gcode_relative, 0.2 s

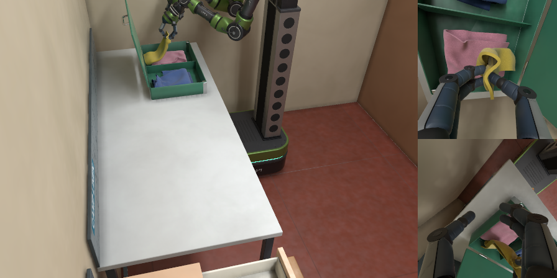R 446 -314 992, 0 0 -100, -75 66 0, 42, tips 0 -31 146, 12 29 147, -12 29 147. L 528 -95 968, 20 0 -98, 98 1 20, 1, tips 0 9 141, 12 -10 144, -12 -9 143. Base. Camera 773 1980 1953, -18 -74 -65, -97 23 1

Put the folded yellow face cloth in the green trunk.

T1 G91 G1 X0.0 Y0.0 Z0.0 A0.0 B0.0 C0.0 S42.7
T2 G91 G1 X-7.5 Y-0.1 Z-7.1 A0.1 B0.6 C0.1 S0.0
